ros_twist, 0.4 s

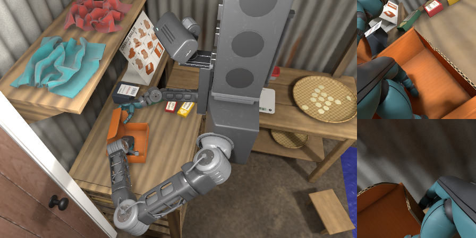R 525 -80 140, 22 91 -35, 97 -23 1, 25, tips 16 21 124, 16 75 125, 6 47 68, -10 41 59. L 453 24 27, 0 0 -100, -12 99 0, 20, tips 15 -23 124, 15 -73 125, 7 -43 74, -10 -40 66. Base. Camera 65 652 1216, 12 -59 -80, -98 -19 -2

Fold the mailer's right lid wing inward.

right_twist: {linear: {x: -0.003, y: -0.055, z: 0.006}, angular: {x: 0.00, y: 0.00, z: 0.23}}
right_gripper: {position: 0.037}
right_thumb: {thumb_x: -0.002, thumb_y: 0.001, thumb_z: 0.000}
right_index: {index_x: 0.000, index_y: 0.000, index_z: 0.000}
right_middle: {middle_x: 0.000, middle_y: -0.004, middle_z: 0.007}
right_ring: {ring_x: 0.000, ring_y: -0.002, ring_z: 0.008}
left_twist: {linear: {x: 0.000, y: 0.000, z: 0.000}, angular: {x: 0.00, y: 0.00, z: 0.00}}
left_gripper: {position: 0.006}
left_thumb: {thumb_x: 0.000, thumb_y: 0.000, thumb_z: 0.000}
left_index: {index_x: 0.000, index_y: 0.000, index_z: 0.000}
left_middle: {middle_x: 0.000, middle_y: 0.000, middle_z: 0.000}
left_ring: {ring_x: 0.000, ring_y: 0.000, ring_z: 0.000}
cmd_vel: {linear: {x: 0.000, y: 0.000}, angular: {z: 0.000}}
